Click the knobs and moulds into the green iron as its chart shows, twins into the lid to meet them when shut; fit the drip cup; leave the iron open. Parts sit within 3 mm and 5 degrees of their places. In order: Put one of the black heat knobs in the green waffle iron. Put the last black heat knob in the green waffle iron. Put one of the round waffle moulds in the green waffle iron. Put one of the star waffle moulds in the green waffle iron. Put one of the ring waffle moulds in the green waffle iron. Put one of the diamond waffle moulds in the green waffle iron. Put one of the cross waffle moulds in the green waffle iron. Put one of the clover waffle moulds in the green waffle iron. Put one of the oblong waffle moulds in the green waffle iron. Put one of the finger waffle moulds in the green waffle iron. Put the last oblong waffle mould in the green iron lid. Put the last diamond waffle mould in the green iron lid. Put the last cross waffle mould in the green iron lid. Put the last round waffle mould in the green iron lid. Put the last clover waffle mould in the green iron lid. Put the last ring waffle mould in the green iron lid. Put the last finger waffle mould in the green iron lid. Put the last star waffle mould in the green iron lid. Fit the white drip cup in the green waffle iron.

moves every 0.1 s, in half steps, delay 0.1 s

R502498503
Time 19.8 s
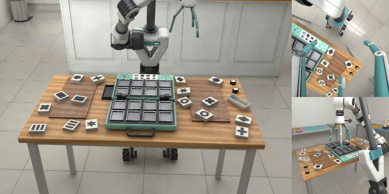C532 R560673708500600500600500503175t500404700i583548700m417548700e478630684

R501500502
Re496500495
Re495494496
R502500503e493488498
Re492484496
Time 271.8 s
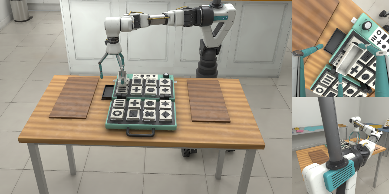C532 R456716647501600500600499503137t500427700i565537699m434538699e480667734

R416544519500510503500i483497501
R445550514500508503500m519496501
R476540508
R494524505i482497502
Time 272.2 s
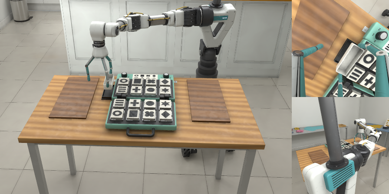C532 R439724651500600500600500496136t500427700i565537699m435537699e481668733

R502510503
R504504505i481497502m519496502
R504502505
hold
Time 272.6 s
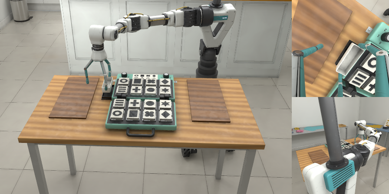C532 R438727651500600500600500496136t500427700i566537699m435537699e481669733

R504498502i480496501m520496501
R504498502i479496501
hold
hold
Ri479496501
Ri478496501m521497501
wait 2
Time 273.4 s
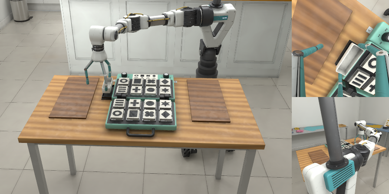C532 R438728651500600500600500496136t500427700i565537699m435537699e481669734

R504502499499500506500
R508508497499500511500i478496502m522496501
R512510496498500517500i477496502
R514510499499500518500
R511510501499500516500
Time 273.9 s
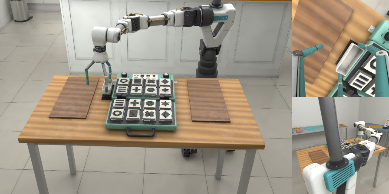C532 R438730650494600499600506496136t500427700i565537699m435537699e480670736

R511508501500498513500m523496501
R512504503i476496501
R512502503
R507504502500500493500
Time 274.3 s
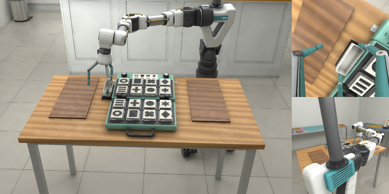C532 R439732650485599499599515497136t500427700i565537699m435537699e479671739

R500508503498500484500i475496501m524496501
R494510502500500480500
R490512503500500480500i475496501
R492510503499500486500
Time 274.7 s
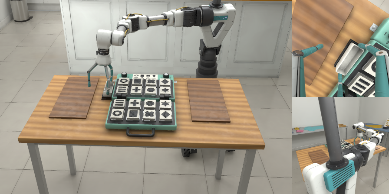C532 R439733650492600499600508496136t500427700i565537699m435537699e479671738

R497508502498500491500
R498502504i474496501m525497501
R501498504499500498500
hold
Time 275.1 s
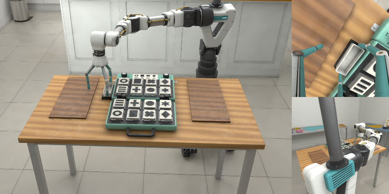C532 R439735650500600499600500496136t500427700i565537699m435537699e480671735

R502498503
Ri474496501m526496501
Ri473495501
hold
Rt500494500i478499502m521500502
Rt500488500i484502504m515503504
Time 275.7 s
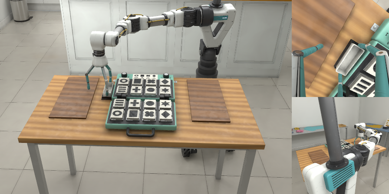C532 R439735650500600499600500496136t500427700i565537699m435537699e480671735

Rt500489500i487504504m512505504
Ri489504504m511505503
Rt500498500i491504503m510504502
Ri493503502m508504501
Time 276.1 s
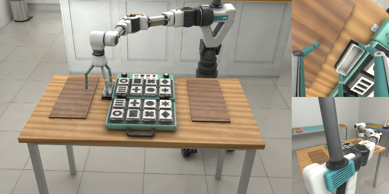C532 R438735650500600498600500496147t500414700i565541702m434540702e480671735

Ri494502501m506504501
R505498504500500500500i496502500m504503500
Ri498502499m503503500
Ri499502499m501502500
